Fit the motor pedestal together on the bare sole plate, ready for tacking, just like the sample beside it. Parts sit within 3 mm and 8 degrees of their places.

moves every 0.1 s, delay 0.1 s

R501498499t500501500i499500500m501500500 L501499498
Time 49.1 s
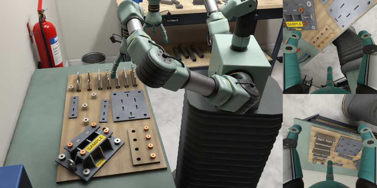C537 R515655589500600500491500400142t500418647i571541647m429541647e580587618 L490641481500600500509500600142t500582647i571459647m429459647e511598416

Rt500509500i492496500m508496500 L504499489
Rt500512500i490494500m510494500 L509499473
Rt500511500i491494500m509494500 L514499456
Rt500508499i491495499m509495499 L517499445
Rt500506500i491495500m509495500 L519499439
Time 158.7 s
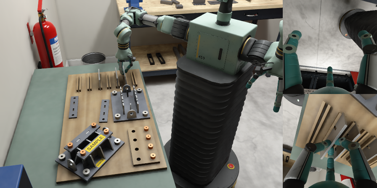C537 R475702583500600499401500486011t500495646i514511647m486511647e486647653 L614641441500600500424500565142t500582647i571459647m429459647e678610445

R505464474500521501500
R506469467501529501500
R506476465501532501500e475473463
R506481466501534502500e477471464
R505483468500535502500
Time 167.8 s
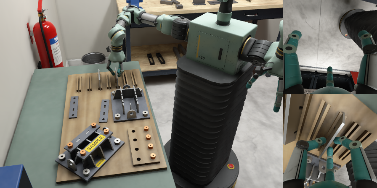C537 R464707581495600499599505515023t500480646i517510647m484510646e484644650 L614641441500600500424500565142t500582647i571459647m429459647e678610445

hold
Rt500503500i497498500m503498500
Rt500504500i496498500m504498500
Ri496498500m504497500
Rt500504501i496498500m504497500
Rt500504501i496497500m504497500
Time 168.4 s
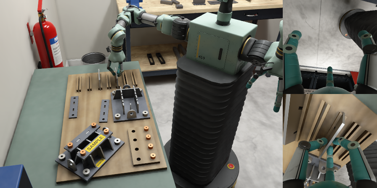C537 R464707581495600499599505515014t500484646i513508647m487507647e484644650 L614641441500600500424500565142t500582647i571459647m429459647e678610445

Rt500504500i496497500m504498500
Rt500505497i494496496m507496496
Rt500515491i482489487m519489487
R501498500t500524485i473484477m527483477
R501492500t500525483i475484478m524483478
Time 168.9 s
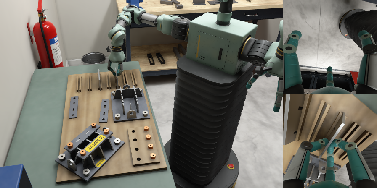C537 R464707581495600499599505515002t500488646i506505644m495505644e484644650 L614641441500600500424500565142t500582647i571459647m429459647e678610445

R501485500t500526482i473483475m527483474
R502474498500498500500
R503464494500496500500
R507458482500488500500
R511458470500479500500
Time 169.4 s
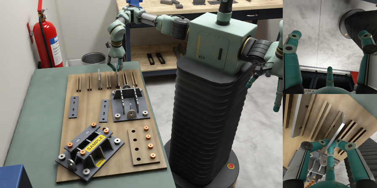C537 R464696579495600499598505521001t500489645i505505644m495505644e482643648 L614640441500600500424500565142t500582647i571459647m429459647e678610445

R515464461500471500500
R515470458500467500500e476482461
R515477458500466500500e478479461
R515480459500465500500e480479462
R515485461500465500500i473483475
